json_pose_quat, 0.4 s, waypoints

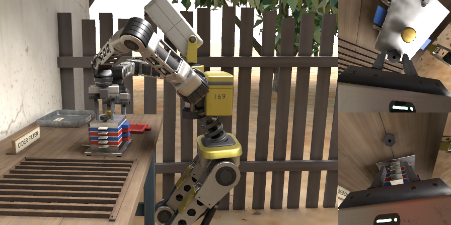R 360 -48 90, 2 20 -98, -99 13 0, 48. L 382 127 150, 0 0 -100, -99 -14 0, 44. Base. Camera 164 1500 461, -2 -98 -21, -100 2 0
{"right": {"position": [0.360, -0.048, 0.090], "rotation": [0.074, -0.657, 0.747, 0.068], "gripper": 0.048}, "left": {"position": [0.382, 0.127, 0.150], "rotation": [0.001, -0.755, 0.656, 0.000], "gripper": 0.044}, "base": [0.000, 0.000, 0.000]}

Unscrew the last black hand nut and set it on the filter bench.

{"right": {"position": [0.360, -0.048, 0.089]}, "left": {"rotation": [0.001, -0.567, 0.824, 0.000]}}
